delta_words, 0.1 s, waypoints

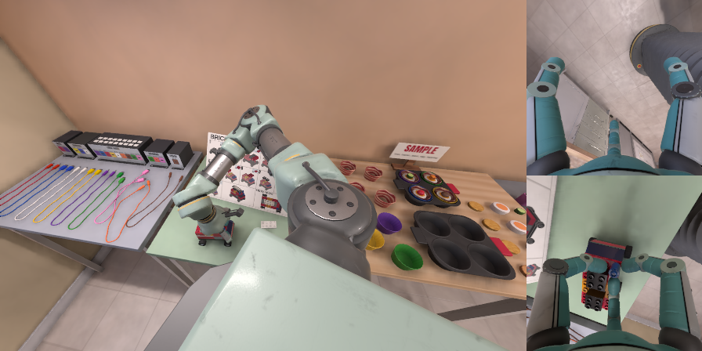R -141 587 307, 14 97 18, -35 22 -91, 23, tips 0 -20 132, 17 10 132, -17 9 132. L -408 297 -326, 0 100 0, 23 0 97, 142, tips 0 82 147, 71 -41 147, -71 -41 147. Base. Head -62 45. Camera 676, 0 71 71, 100 0 0

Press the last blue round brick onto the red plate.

R up 17 tipnear 1 cw 1 tipleft 1 close 9t500505500i496498500m504498500 L up 1 tipaway 0 B500499500 E503500
